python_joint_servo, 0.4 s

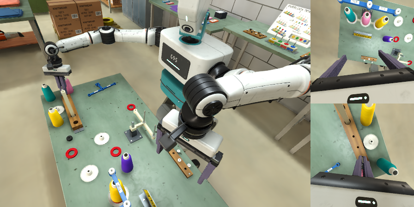R joints 88 37 -96 38 -76 80 -61, 631 -390 810, 9 16 -98, 87 -49 0, 6. L joints -14 132 21 95 -49 88 -142, 409 390 1048, 0 0 -100, 34 -94 0, 128. Torso joints 275. Base. Camera 610 525 1499, -42 -58 -70, -84 53 6
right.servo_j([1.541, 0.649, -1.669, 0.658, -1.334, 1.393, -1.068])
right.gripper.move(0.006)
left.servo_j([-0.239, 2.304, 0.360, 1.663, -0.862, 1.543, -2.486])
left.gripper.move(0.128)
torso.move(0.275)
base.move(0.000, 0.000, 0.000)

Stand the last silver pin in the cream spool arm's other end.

right.servo_j([1.610, 0.691, -1.669, 0.760, -1.345, 1.445, -0.999])
right.gripper.move(0.000)
left.servo_j([-0.238, 2.303, 0.359, 1.664, -0.862, 1.543, -2.486])
